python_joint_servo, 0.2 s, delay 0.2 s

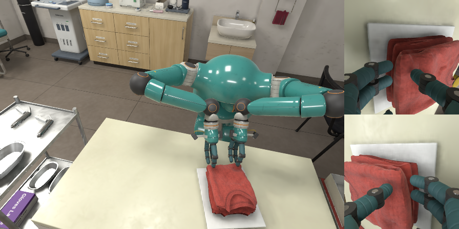R joints 128 62 -87 132 -116 71 89, 488 -39 844, 50 22 -84, -81 -23 -54, 24, tips 0 -21 146, 12 20 147, -12 20 147. L joints 142 51 -99 134 -108 83 132, 455 60 845, 53 8 -84, 81 25 53, 24, tips 0 21 146, 12 -20 147, -12 -20 146. Torso joints 321. Base. Camera 1050 -122 1545, -75 -14 -64, -22 97 5
right.servo_j([2.229, 1.075, -1.515, 2.301, -2.016, 1.238, 1.556])
right.gripper.move(0.024)
right.move_thumb(0.000, -0.021, 0.146)
right.move_index(0.012, 0.020, 0.147)
right.move_middle(-0.012, 0.020, 0.147)
left.servo_j([2.486, 0.887, -1.722, 2.333, -1.881, 1.443, 2.298])
left.gripper.move(0.024)
left.move_thumb(0.000, 0.021, 0.146)
left.move_index(0.012, -0.020, 0.147)
left.move_middle(-0.012, -0.020, 0.146)
torso.move(0.321)
base.move(0.000, 0.000, 0.000)

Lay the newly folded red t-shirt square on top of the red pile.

right.servo_j([2.278, 1.079, -1.482, 2.211, -1.731, 1.252, 1.400])
right.gripper.move(0.021)
right.move_thumb(0.000, -0.019, 0.146)
right.move_index(0.012, 0.019, 0.147)
right.move_middle(-0.012, 0.019, 0.147)
left.servo_j([2.483, 0.960, -1.647, 2.286, -1.687, 1.374, 2.154])
left.gripper.move(0.023)
left.move_index(0.012, -0.019, 0.147)
left.move_middle(-0.012, -0.021, 0.146)
